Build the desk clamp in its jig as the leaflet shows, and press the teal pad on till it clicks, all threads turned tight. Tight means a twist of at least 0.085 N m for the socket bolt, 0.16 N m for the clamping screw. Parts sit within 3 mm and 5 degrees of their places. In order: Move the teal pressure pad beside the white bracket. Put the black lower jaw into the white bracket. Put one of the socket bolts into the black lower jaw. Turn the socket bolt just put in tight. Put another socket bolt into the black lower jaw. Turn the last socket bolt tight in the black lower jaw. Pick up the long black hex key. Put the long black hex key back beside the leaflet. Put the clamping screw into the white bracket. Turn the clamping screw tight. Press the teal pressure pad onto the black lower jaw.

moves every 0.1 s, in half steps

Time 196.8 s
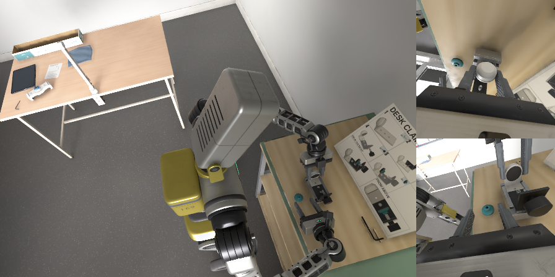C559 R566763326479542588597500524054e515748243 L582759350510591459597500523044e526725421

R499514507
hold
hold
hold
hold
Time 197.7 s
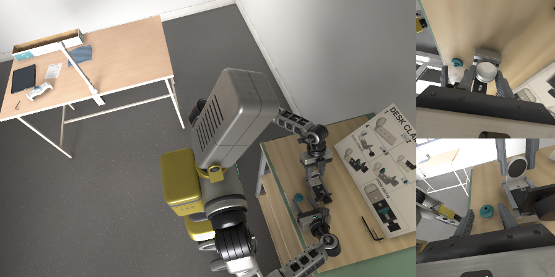C559 R565768331479542588597500524054e515750246 L582759350510591459597500523044e526725421

R498512514
R497508512
R498506510
R499506507
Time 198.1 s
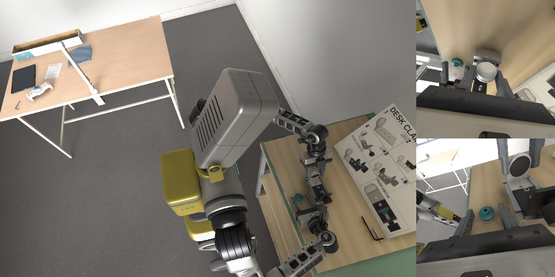C559 R565770333479542588597500524054e514751248 L582759350510591459597500523044e526725421

R500504504
R499502503
hold
R500500500501500502460
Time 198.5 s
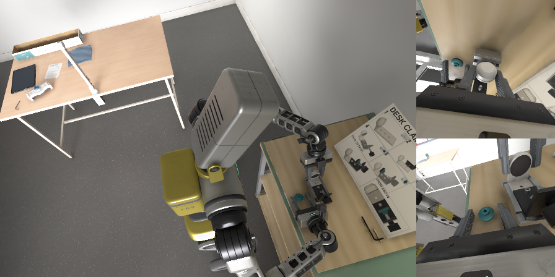C559 R564770334479542588597500524051e514751248 L582759350510591459597500523044e526725421

R500500500501500502460
R500500500500500500464
hold
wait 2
R500488500
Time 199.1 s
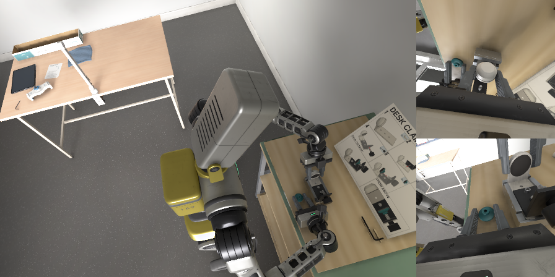C559 R564770334478542588597500524034e514751248 L582759350510591459597500523044e526725421

R500474500498500501500
R504456498493504510500
R506444499487512521500
R511446500477524541500
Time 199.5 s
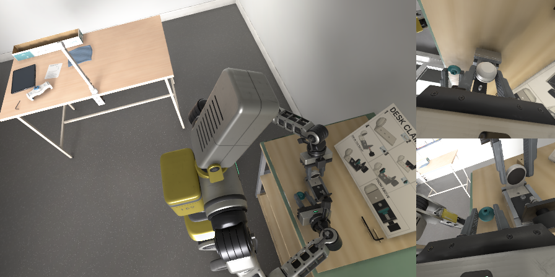C559 R565762334479545587598509519034e518749246 L582759350510591459597500523044e526725421

R515460500465538559500e538486501
R519470498461548565500e537486505
R517474499461556565500e534486507
R519476498462564563500e529488507
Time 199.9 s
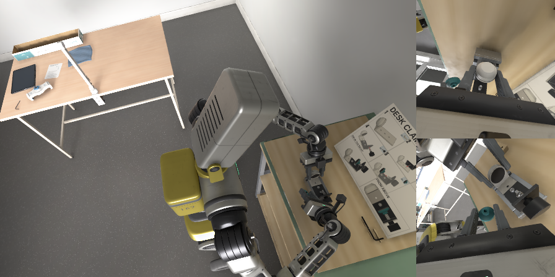C559 R569754333483559579584551480034e525746247 L582759350510591459597500523044e526725421

R519478498466572561500e526492510
R519480498470578560500e521496513
R519482498474582555500e517500519
R519484498480588553500e511506524
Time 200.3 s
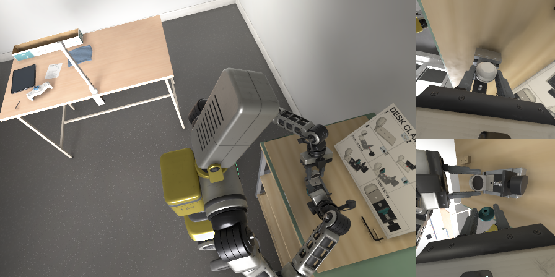C559 R573750333497572570531567432034e530745249 L582759350510591459597500523044e526725421

R520484495485594550500e504510529
R520486495493598549500e498516534
R518488496500600544500e491520539
R519492498507600541500e481524546
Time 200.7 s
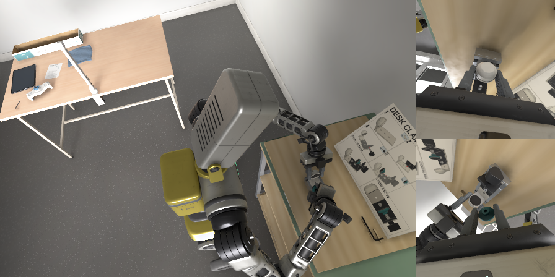C559 R577747332517578560456561433034e530748256 L582759350510591459597500523044e526726421

R520498500512598536500e482520539
R520514511514578527500e486512522
R522528519512552517500e485512520
R519530518506526508500e488510518
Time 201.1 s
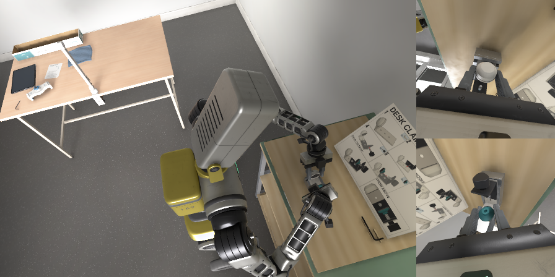C559 R581749334534578552418551476034e526752263 L582759350510591459597500523044e526725421

R511522515503510503500e492506512
R504512509
hold
hold
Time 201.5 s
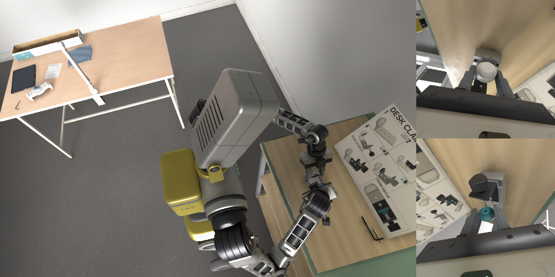C559 R583752336535578552416551480034e525753264 L582759350510591459597500523044e526726421

hold
R507516506498500501500 L501502502
R513532514 L502504504
R513530514
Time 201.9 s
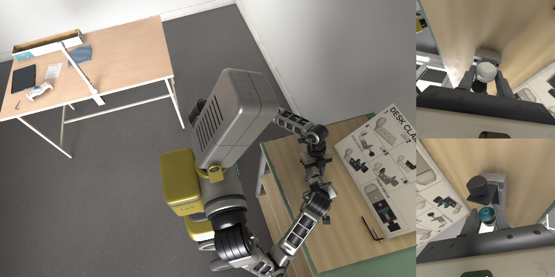C559 R584757338534579551416550480034e525753265 L582759350510591459597500523044e526726421

R510520507498500501500
R507512501
R505506498
R505504496
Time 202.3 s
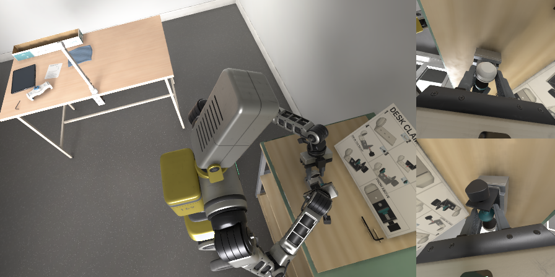C559 R586759338534579551416550480034e524753266 L582759350510591459597500523044e526726421

R502502495
hold
R501500497
R502500495
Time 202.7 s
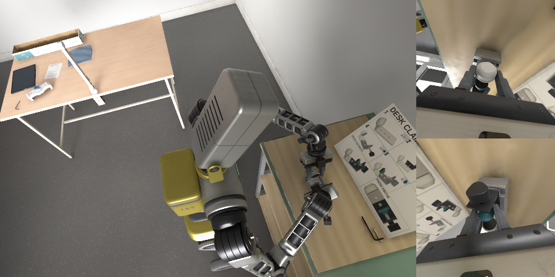C559 R586759337534579551416550480034e524753265 L582759350510591459597500523044e526726421

R503500492
R503500492
R503500492
R503500492 L502504504
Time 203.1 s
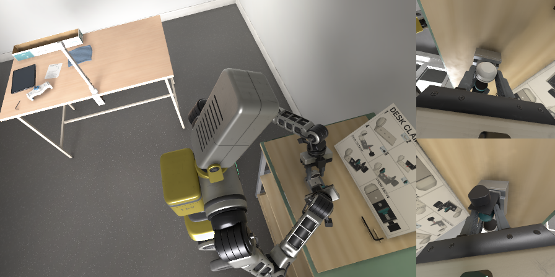C559 R586759335534579551416550480034e524753264 L582759350510591459597500523044e526726421

R502502490 L501504506
R503502492
R504502489 L500504509
R505502487 L500504511
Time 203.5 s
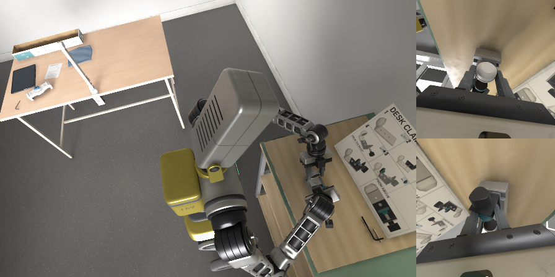C559 R586759335534578552416550480034e524753263 L582759350510590458597500523044e526726422

R504502485
R505502482 L499504513
hold
R505502482
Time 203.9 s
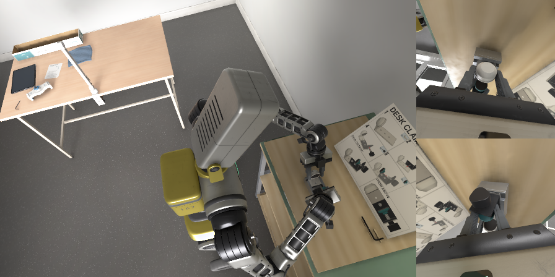C559 R587759334534578553416550480034e523753262 L582759350510590457597500523044e526726422

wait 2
R504502489 L500504511
R502502495
R501502497 L501504508
R499502503 L501504506
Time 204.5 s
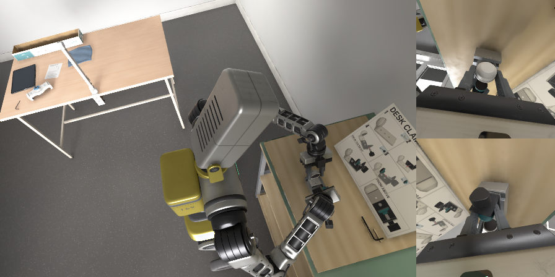C559 R587759334534579552416550480034e524753263 L582759350510590458597500523044e526726422

R498502505498500501500 L502504504
R499502507
R499502507
hold
R499502507
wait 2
R500502504 L503502501
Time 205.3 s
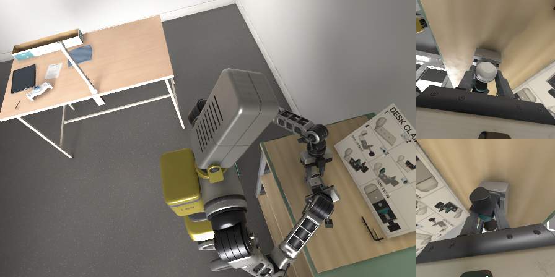C559 R587759335535579551416550480034e524753263 L582759350510591459597500523044e526726422

R499500503500500500510 L503502501500500500516
R499500503500500500508
hold
R500500500
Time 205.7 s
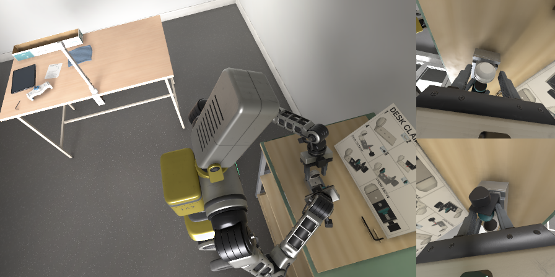C559 R586759335535579551416550480042e524753263 L583759351510590458597500523060e526726422

R498494496 L499494503
R488468479 L497462517
R476440460 L493430534
R475436454 L491426539
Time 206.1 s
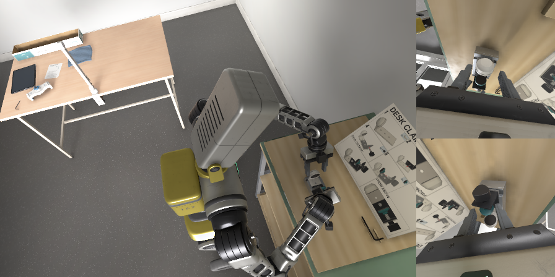C559 R584752331535579551416550480042e525752261 L582752354510590459597500523060e526723425

R482448460e518482468 L491442533
R491456465e525474458 L492454532
R497462464e521476464 L494458531
R502464464e516480473 L491462535
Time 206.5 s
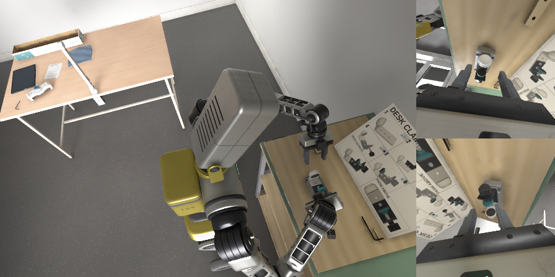C559 R581742322535579551416550480042e529748253 L580740361510590459597500523060e526718429

R506466464e517476468 L492464536
R507466462e518468457 L492466536
R507466462e515470460 L490468537
R509470465e512470464 L491472535
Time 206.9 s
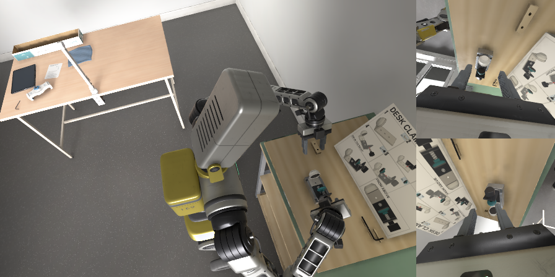C559 R583735314535579551416550480042e532742246 L578733369510590459597500523060e523714434

R506478475e510470463 L494476527
R504488485e506478473 L498488514
L500496504
hold
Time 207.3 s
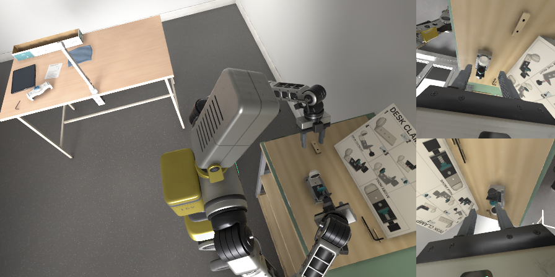C559 R583731311535579551416550480042e533737240 L577730373510590459597500522060e522713436

hold
hold
hold
hold
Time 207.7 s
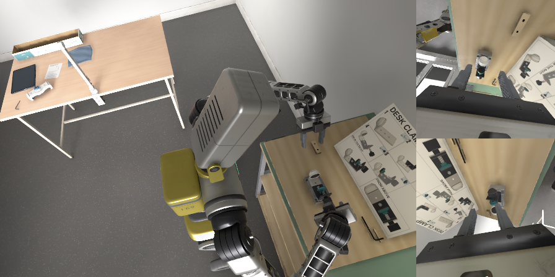C559 R583731311535579551416550480042e533738240 L577730373510591459597500523060e522713436

hold
hold
hold
hold
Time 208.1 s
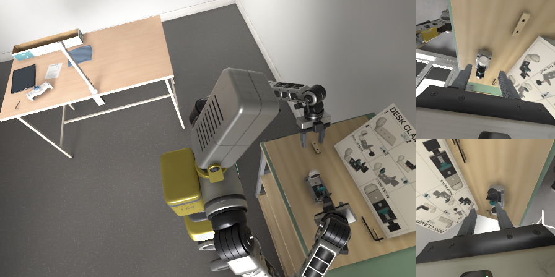C559 R583732311535579551416550480042e533738240 L577730373510591459597500523060e522713436

done
